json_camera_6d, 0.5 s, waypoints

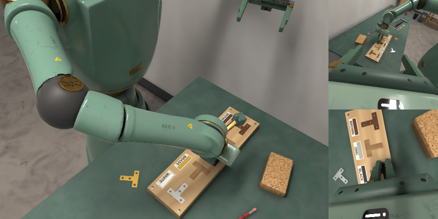R 162 119 763, 35 30 89, 74 49 -46, 13. L 276 -252 782, -40 88 -27, -91 -33 26, 110. Camera 676, 0 -68 -74
{"right": {"position": [0.162, 0.119, 0.763], "rotation": [0.570, -0.820, 0.055, 0.745, 0.487, -0.456], "gripper": 0.013}, "left": {"position": [0.276, -0.252, 0.782], "rotation": [-0.141, -0.346, -0.927, -0.907, -0.329, 0.261], "gripper": 0.110}}

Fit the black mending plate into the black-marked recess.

{"right": {"position": [0.161, 0.121, 0.764], "rotation": [0.570, -0.820, 0.056, 0.745, 0.487, -0.456], "gripper": 0.028}, "left": {"position": [0.276, -0.252, 0.782], "rotation": [-0.142, -0.346, -0.927, -0.907, -0.329, 0.262], "gripper": 0.110}}
